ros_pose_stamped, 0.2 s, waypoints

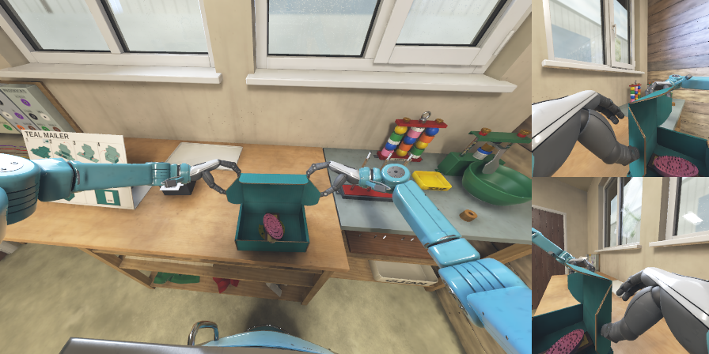R 526 -136 185, -20 75 -63, 76 52 38, 57, tips 15 11 125, 21 83 126, 4 83 125. L 520 138 185, -17 -76 -63, -78 49 -39, 57, tips 15 -11 124, 21 -83 125, 4 -83 126. Base. Head 3 45. Camera 117 4 625, 71 4 -71, 5 -100 0
right_pose: {position: {x: 0.5263, y: -0.1360, z: 0.1855}, orientation: {x: -0.350, y: -0.832, z: -0.341, w: 0.262}}
right_gripper: {position: 0.0570}
right_thumb: {thumb_x: 0.0151, thumb_y: 0.0108, thumb_z: 0.1246}
right_index: {index_x: 0.0214, index_y: 0.0827, index_z: 0.1256}
right_middle: {middle_x: 0.0040, middle_y: 0.0830, middle_z: 0.1251}
left_pose: {position: {x: 0.5202, y: 0.1381, z: 0.1848}, orientation: {x: 0.364, y: -0.825, z: 0.347, w: 0.257}}
left_gripper: {position: 0.0566}
left_thumb: {thumb_x: 0.0149, thumb_y: -0.0110, thumb_z: 0.1244}
left_index: {index_x: 0.0212, index_y: -0.0827, index_z: 0.1251}
left_middle: {middle_x: 0.0042, middle_y: -0.0826, middle_z: 0.1255}
base: {forward: 0.0000, left: 0.0000, turn_left: 0.000}
head: {pan: 0.053, tilt: 0.787}

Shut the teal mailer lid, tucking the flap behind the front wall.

right_pose: {position: {x: 0.5223, y: -0.1138, z: 0.1879}, orientation: {x: -0.331, y: -0.844, z: -0.361, w: 0.219}}
right_gripper: {position: 0.0571}
right_thumb: {thumb_x: 0.0152, thumb_y: 0.0111, thumb_z: 0.1245}
right_index: {index_x: 0.0214, index_y: 0.0826, index_z: 0.1256}
right_middle: {middle_x: 0.0039, middle_y: 0.0837, middle_z: 0.1252}
left_pose: {position: {x: 0.5168, y: 0.1154, z: 0.1872}, orientation: {x: 0.345, y: -0.837, z: 0.366, w: 0.213}}
left_thumb: {thumb_x: 0.0149, thumb_y: -0.0109, thumb_z: 0.1244}
left_index: {index_x: 0.0211, index_y: -0.0824, index_z: 0.1250}
left_middle: {middle_x: 0.0042, middle_y: -0.0827, middle_z: 0.1255}
base: {forward: 0.0000, left: 0.0001, turn_left: 0.000}
